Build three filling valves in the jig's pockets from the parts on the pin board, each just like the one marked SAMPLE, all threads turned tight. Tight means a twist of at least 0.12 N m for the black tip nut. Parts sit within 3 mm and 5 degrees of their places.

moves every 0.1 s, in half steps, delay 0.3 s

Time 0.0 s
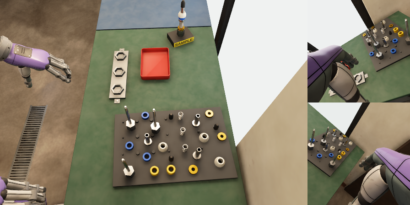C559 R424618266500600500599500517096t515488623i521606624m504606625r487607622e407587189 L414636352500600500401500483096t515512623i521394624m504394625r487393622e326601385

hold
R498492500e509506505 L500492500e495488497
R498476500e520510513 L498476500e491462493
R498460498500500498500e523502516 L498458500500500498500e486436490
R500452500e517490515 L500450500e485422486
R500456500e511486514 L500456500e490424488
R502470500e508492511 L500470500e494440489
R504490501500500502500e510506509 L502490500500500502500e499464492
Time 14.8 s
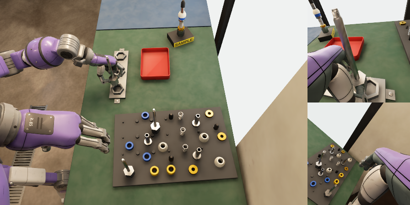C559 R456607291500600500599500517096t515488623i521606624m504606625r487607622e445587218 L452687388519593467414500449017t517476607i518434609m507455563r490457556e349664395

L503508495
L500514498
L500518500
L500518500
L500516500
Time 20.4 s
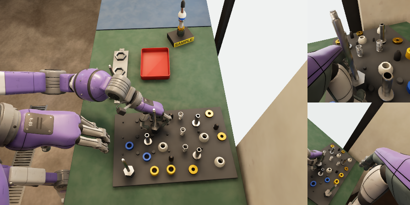C559 R456607291500600500599500517096t515488623i521606624m504606625r487607622e445587218 L495694337506593463401501485028t516483607i516423608m507457572r490460566e398669376

Lt501497500i500503500
Lt501494500i500505500
Li501505500
Li501505500
Li500505500
Lt500499499i500505500
Lt500504499i501505500
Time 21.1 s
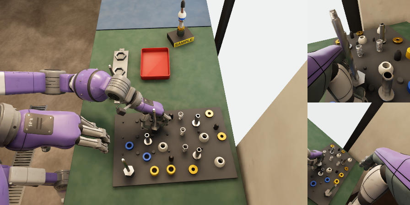C559 R456607291500600500599500517096t515488623i521606624m504606625r487607622e445587218 L494694337506593463401501485021t517478607i517427608m506457572r490460566e398669376

Lt500500499i500501499
Lt501496499i501504498m500500501r500500499
Lt501491498i501507496m501500498r500500497
Lt500491498i501508497m501500497
L500506500t500490497i502509497m500500497r500500497
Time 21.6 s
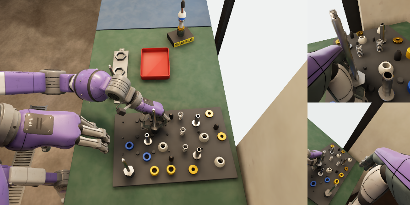C559 R456607291500600500599500517096t515488623i521606624m504606625r487607622e445587218 L494695337506593463401501485019t517479606i517433608m506457572r490460566e398669376

L500498500m500500497r500500497
L500482500m500500497
L500464502i501510496m500500497r500500497
L497452507500496500500t500493497m500500497
L488450514500492500500t500492497r500499497
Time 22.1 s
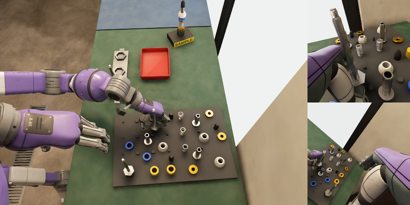C559 R456607291500600500599500517096t515488623i521606624m504606625r487607622e445587218 L494695337506593463401500484016t517476607i518433607m506456568r490460562e398669376

L479440530500486500500m500499498
L467428546500478500500r500499498
L459420558500470500500m500499499r500499498
L454420563500468500500
L451418567500464500500
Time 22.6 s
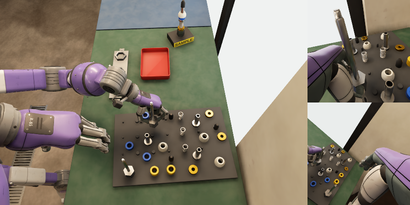C559 R456607291500600500599500517096t515488623i521606624m504606625r487607622e445587218 L492683340508593463402500479016t517475607i517433608m506456564r490459558e399666379

L449424568500464502500
L447424572500462502500
L448432574498462500500
L446438576500460500500
L446448574500462502500e471458545
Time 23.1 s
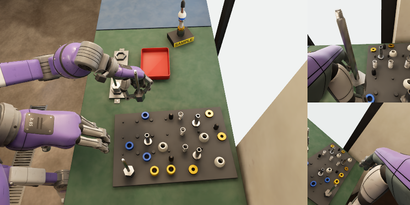C559 R456607291500600500599500517096t515488623i521606624m504606625r487607622e445587218 L480663357519593468413501451016t517475607i517433608m506455563r490458556e393661388

L446458574500462502500e453438561
L446470574500460500500e438426565
L448488574500460500500e432438552
L446504574500462502500e426446543
L446524574500462502500e419452534
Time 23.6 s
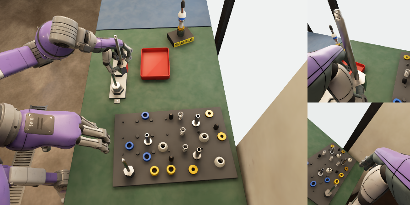C559 R456607291500600500599500517096t515488623i521606624m504606625r487607622e445587218 L466647379530593477438500422016t517475607i517433608m506455563r490458556e382647403

L447544570500462500500e417458524
L452564567500464500500e421468515
L457580560500468502500e433476509
L464594551500472502500
L470598540500478500500
